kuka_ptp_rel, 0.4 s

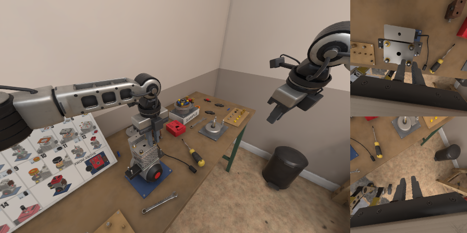R joints 131 76 -113 116 -89 92 18, 409 -362 317, 28 -11 -95, 32 -93 20, 15. L joints 93 11 -94 74 -87 88 -82, 491 9 198, 0 0 -100, 56 -83 0, 17. Torso joints 448. Base. Camera 128 -14 541, 82 -13 -55, -16 -99 0

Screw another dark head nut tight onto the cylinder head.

R: PTP_REL {A1 -0.12, A2 0.11, A3 -0.09, A4 0.15, A5 -0.16, A6 -0.16, A7 0.06}
L: PTP_REL {A1 0.92, A2 -0.08, A3 -1.49, A4 -0.02, A5 1.36, A6 -0.93, A7 50.11}
SET_torso({t1 1.4})
